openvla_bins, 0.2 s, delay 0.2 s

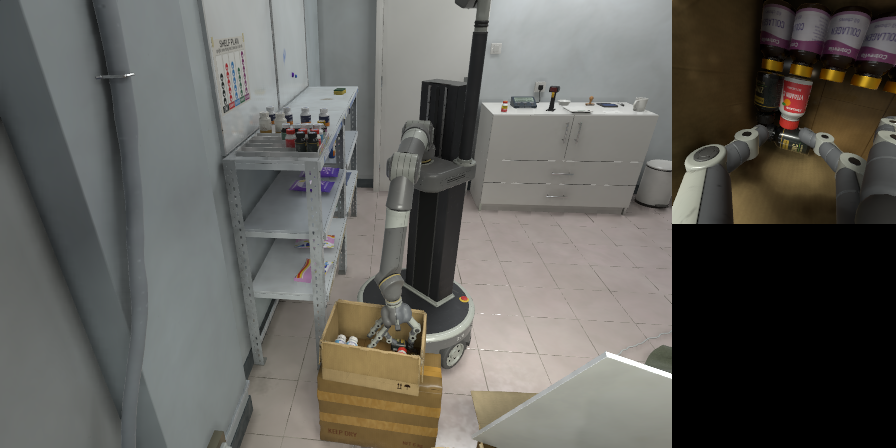R 253 442 1560, 23 87 43, -97 16 20, 41, tips 0 -33 176, 30 122 159, 0 31 179, -30 124 157. Base. Camera 1577, -3 -89 -46

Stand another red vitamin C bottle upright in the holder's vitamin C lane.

127 142 136 128 128 128 68 128 128 128 128 128 128 128 128 128 128 128 128 128 128 128
